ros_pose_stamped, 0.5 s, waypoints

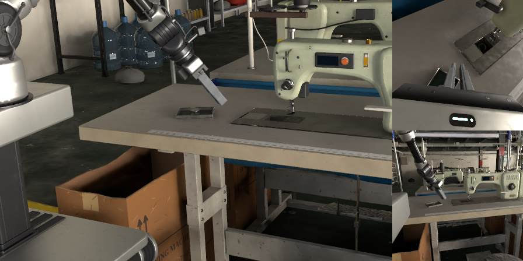R 216 676 811, 42 42 -81, 71 -70 0, 13. Camera 1083 -986 1299, -48 83 -30, 87 48 -6
pose: {position: {x: 0.2157, y: 0.6756, z: 0.8107}, orientation: {x: -0.878, y: -0.366, z: -0.286, w: 0.118}}
gripper: {position: 0.0128}

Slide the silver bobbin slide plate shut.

pose: {position: {x: 0.3082, y: 0.6951, z: 0.7860}, orientation: {x: -0.878, y: -0.364, z: -0.286, w: 0.120}}
gripper: {position: 0.0050}
